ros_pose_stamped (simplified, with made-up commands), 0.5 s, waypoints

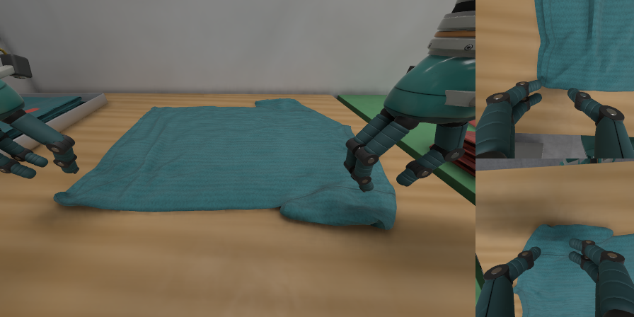R 303 -268 89, -4 0 -100, 27 96 -1, 43, tips 0 -30 145, 12 30 147, -12 30 147. L 457 206 89, 14 -4 -99, -29 -96 -1, 40, tips 0 29 146, 12 -28 147, -12 -28 147. Base. Head -15 38. Camera 192 -22 255, 76 -20 -62, -26 -97 0
right_pose: {position: {x: 0.3034, y: -0.2683, z: 0.0889}, orientation: {x: -0.138, y: -0.990, z: 0.001, w: 0.019}}
right_gripper: {position: 0.0432}
right_thumb: {thumb_x: 0.0000, thumb_y: -0.0304, thumb_z: 0.1453}
right_index: {index_x: 0.0115, index_y: 0.0300, index_z: 0.1468}
right_middle: {middle_x: -0.0115, middle_y: 0.0298, middle_z: 0.1466}
left_pose: {position: {x: 0.4575, y: 0.2062, z: 0.0887}, orientation: {x: 0.987, y: -0.145, z: 0.074, w: 0.007}}
left_gripper: {position: 0.0398}
left_thumb: {thumb_x: 0.0000, thumb_y: 0.0289, thumb_z: 0.1456}
left_index: {index_x: 0.0115, index_y: -0.0279, index_z: 0.1466}
left_middle: {middle_x: -0.0115, middle_y: -0.0280, middle_z: 0.1467}
base: {forward: 0.0000, left: 0.0000, turn_left: 0.000}
head: {pan: -0.263, tilt: 0.665}

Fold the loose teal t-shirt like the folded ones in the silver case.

right_pose: {position: {x: 0.3020, y: -0.2648, z: 0.0862}, orientation: {x: -0.136, y: -0.991, z: -0.003, w: 0.020}}
right_gripper: {position: 0.0434}
right_thumb: {thumb_x: 0.0000, thumb_y: -0.0312, thumb_z: 0.1452}
right_index: {index_x: 0.0115, index_y: 0.0297, index_z: 0.1468}
right_middle: {middle_x: -0.0115, middle_y: 0.0296, middle_z: 0.1463}
left_pose: {position: {x: 0.4584, y: 0.2121, z: 0.0866}, orientation: {x: 0.988, y: -0.139, z: 0.073, w: 0.006}}
left_gripper: {position: 0.0402}
left_thumb: {thumb_x: 0.0000, thumb_y: 0.0293, thumb_z: 0.1457}
left_index: {index_x: 0.0115, index_y: -0.0278, index_z: 0.1469}
left_middle: {middle_x: -0.0115, middle_y: -0.0283, middle_z: 0.1470}
head: {pan: -0.259, tilt: 0.656}
